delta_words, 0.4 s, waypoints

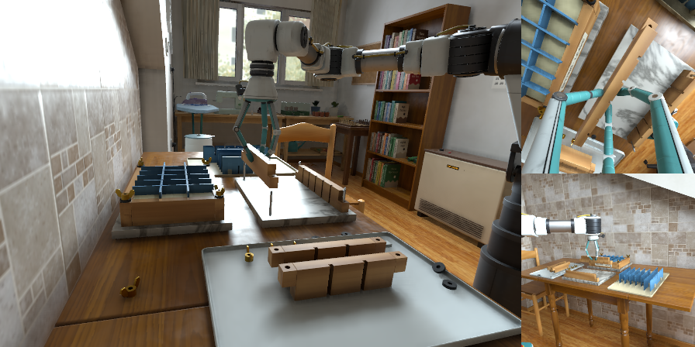R 1 163 770, 0 100 0, 96 0 27, 25, tips 0 -16 200, 17 11 199, -18 11 199. Base. Camera 288, 1 26 97, 100 -5 0

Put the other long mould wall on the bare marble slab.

R left 1 down 13 away 1 tipaway 0 close 14t500515495i495489497m505489497 B500500500
